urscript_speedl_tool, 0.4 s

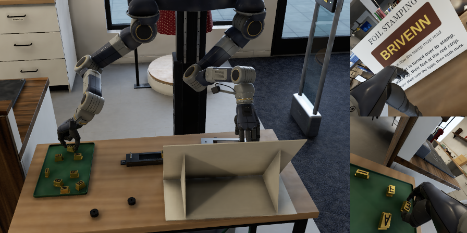R -412 901 1200, 0 100 0, -95 0 30, 17, tips 15 25 124, 15 69 125, 6 44 74, -10 41 66, -22 39 60. L 230 817 1110, -1 100 0, -8 0 100, 96, tips 15 12 123, 21 -106 124, 4 -106 125, -13 -107 122, -28 -104 102. Base. Camera 927, 0 54 84, 100 1 0

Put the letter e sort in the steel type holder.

speedl(in_tool([0.000, 0.000, 0.000, 0.00, 0.00, 0.00]), a=5) # right
rq_move(234) # right
set_thumb([0.000, 0.005, 0.000]) # right
set_index([0.000, -0.014, 0.000]) # right
set_middle([0.000, 0.000, 0.000]) # right
set_ring([0.000, 0.000, 0.000]) # right
set_little([0.000, 0.000, 0.000]) # right
speedl(in_tool([0.000, 0.000, 0.000, 0.00, 0.00, 0.00]), a=5) # left
rq_move(0) # left
set_thumb([0.000, 0.000, 0.000]) # left
set_index([0.000, 0.000, 0.000]) # left
set_middle([0.000, 0.000, 0.000]) # left
set_ring([0.000, 0.000, 0.000]) # left
set_little([0.000, 0.000, 0.000]) # left
set_base([0.000, 0.000, 0.000])
